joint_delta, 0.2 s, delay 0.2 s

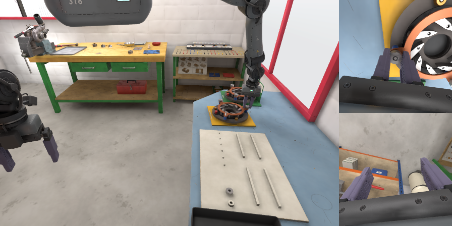R joints 65 56 -95 126 -77 -26 157, 307 -243 259, 0 0 -100, 0 100 0, 94. L joints 5 78 -114 58 19 18 -113, -28 723 77, 0 0 -100, -56 -83 0, 23. Torso joints 617. Base. Camera 753 -5 613, -82 25 -52, 30 95 -1

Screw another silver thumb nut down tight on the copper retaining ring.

R499499499498502499498500 L588483361489546487085477 T501 B500500500
